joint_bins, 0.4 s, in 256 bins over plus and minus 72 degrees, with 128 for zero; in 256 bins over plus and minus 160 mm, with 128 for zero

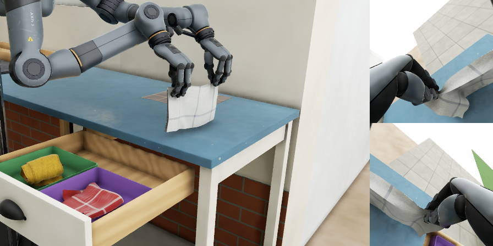R joints -5 14 -16 120 -24 -98 65, 461 -302 939, 0 -1 -100, 60 -80 1, 0, tips 17 39 125, 24 52 125, 6 52 125, -13 48 121. L joints 56 2 -56 64 41 -55 12, 609 -191 939, 0 -1 -100, -61 79 -1, 0, tips 16 -40 124, 24 -52 125, 6 -51 125, -13 -47 121. Torso joints 742. Base. Camera 170 -1361 1213, 27 91 -32, 96 -27 4

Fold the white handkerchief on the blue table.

119 126 115 130 119 130 138 1 128 128 128 128 128 128 128 128 128 128 128 128 113 140 126 149 120 126 131 0 128 128 128 128 128 128 128 128 128 128 128 128 128 128 128 128
